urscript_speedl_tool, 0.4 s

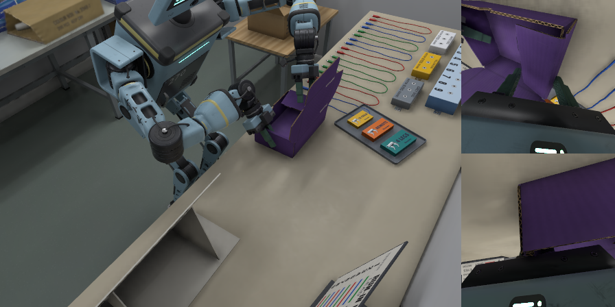R 88 880 893, 49 79 -37, 60 0 80, 11. L 219 827 1058, 2 84 -55, 67 40 63, 67. Base. Camera 913, -5 72 69, 100 7 0

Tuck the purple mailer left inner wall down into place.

speedl(in_tool([0.000, 0.000, 0.000, 0.00, 0.00, 0.00]), a=5) # right
rq_move(229) # right
speedl(in_tool([0.023, 0.027, 0.058, -0.53, -0.28, 0.11]), a=5) # left
rq_move(135) # left
set_base([0.000, 0.000, 0.000])
